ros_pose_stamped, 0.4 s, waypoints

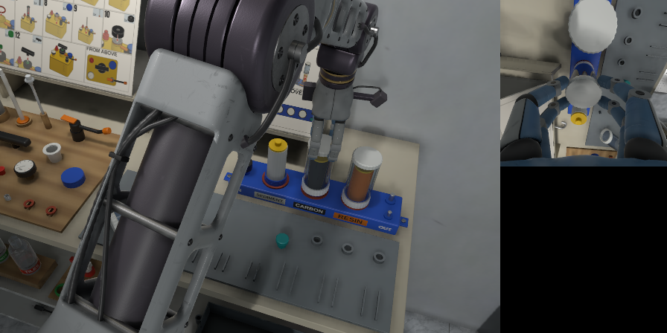R 930 -110 169, 1 0 -100, -99 -15 -1, 41, tips 19 -29 146, 18 29 146, -18 30 146, -18 -30 147. Camera 287 -162 748, 66 21 -72, 32 -95 2
pose: {position: {x: 0.9295, y: -0.1101, z: 0.1694}, orientation: {x: -0.759, y: 0.651, z: -0.002, w: 0.004}}
gripper: {position: 0.0413}
thumb: {thumb_x: 0.0189, thumb_y: -0.0287, thumb_z: 0.1463}
index: {index_x: 0.0184, index_y: 0.0286, index_z: 0.1461}
middle: {middle_x: -0.0184, middle_y: 0.0296, middle_z: 0.1465}
ring: {ring_x: -0.0184, ring_y: -0.0303, ring_z: 0.1465}

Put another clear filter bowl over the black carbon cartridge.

pose: {position: {x: 0.9297, y: -0.1110, z: 0.1687}, orientation: {x: -0.859, y: 0.512, z: -0.001, w: 0.004}}
gripper: {position: 0.0555}
thumb: {thumb_x: 0.0184, thumb_y: -0.0366, thumb_z: 0.1463}
index: {index_x: 0.0184, index_y: 0.0367, index_z: 0.1457}
middle: {middle_x: -0.0184, middle_y: 0.0369, middle_z: 0.1461}
ring: {ring_x: -0.0184, ring_y: -0.0371, ring_z: 0.1461}
